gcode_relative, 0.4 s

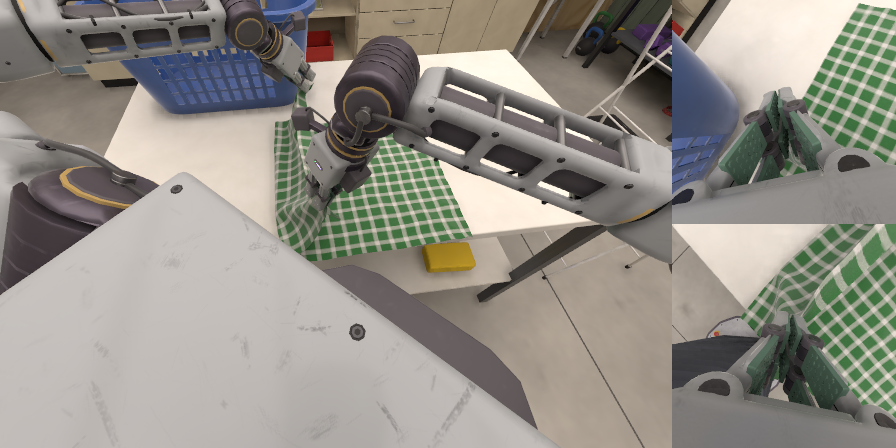R 298 252 157, -7 35 -94, 97 -20 -15, 2. L 557 510 159, 64 3 -77, 1 -100 -3, 2. Camera 80 46 532, 42 32 -85, 61 -79 0

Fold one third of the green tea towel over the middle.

T1 G91 G1 X24.1 Y-27.6 Z-43.6 A-3.4 B-2.1 C-0.4 S0.0
T2 G91 G1 X26.0 Y-28.9 Z-44.6 A0.0 B0.0 C0.0 S0.6
